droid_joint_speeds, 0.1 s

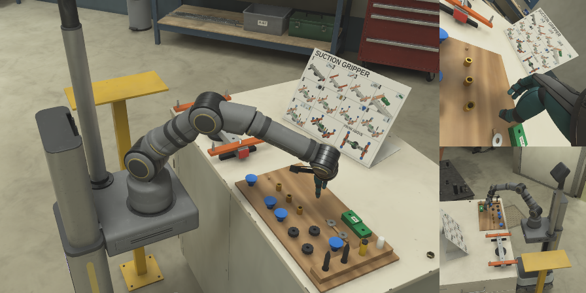R joints 45 38 8 76 35 64 -96, 503 -231 999, 0 0 -100, 75 66 0, 33, tips 12 16 105, 20 63 106, 5 62 105. Torso joints 576. Base. Camera -215 -1050 1885, 35 74 -57, 90 -43 1

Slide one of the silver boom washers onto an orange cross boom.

[0.10, 0.32, -0.09, -0.20, 0.09, -0.28, 0.12, 0.59, 0.000, 0.000, 0.000, 0.000, 0.000, 0.000, 0.000, 0.000, 0.000, 0.000, 0.000, 0.000, 0.00]
